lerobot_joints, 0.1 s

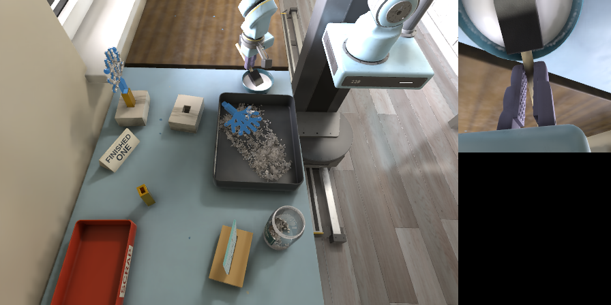R joints 90 37 25 116 -45 39 92, 194 -439 56, -6 -5 -100, 63 -78 0, 9. Torso joints 485. Base. Camera 865 -498 614, -51 0 -86, -2 100 1
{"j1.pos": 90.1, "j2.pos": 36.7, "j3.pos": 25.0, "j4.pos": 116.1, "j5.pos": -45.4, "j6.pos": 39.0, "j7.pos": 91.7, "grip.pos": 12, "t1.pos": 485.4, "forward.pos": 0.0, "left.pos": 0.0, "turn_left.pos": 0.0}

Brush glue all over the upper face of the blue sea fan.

{"j1.pos": 90.5, "j2.pos": 35.8, "j3.pos": 25.6, "j4.pos": 115.9, "j5.pos": -44.8, "j6.pos": 40.2, "j7.pos": 90.5, "grip.pos": 0, "t1.pos": 485.4, "forward.pos": 0.0, "left.pos": 0.0, "turn_left.pos": 0.0}
